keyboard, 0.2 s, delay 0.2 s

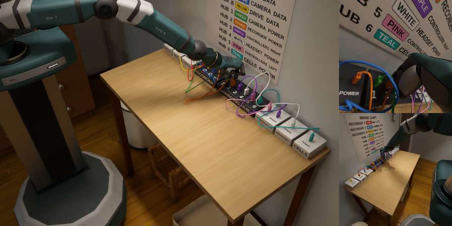R 224 827 1072, 26 96 8, 96 -27 9, 0, tips 20 44 80, 17 48 125, 6 43 74. Base. Camera 897, -3 68 73, 100 5 0

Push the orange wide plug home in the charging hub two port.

> d1 r10 w1 thumb 1 1 0
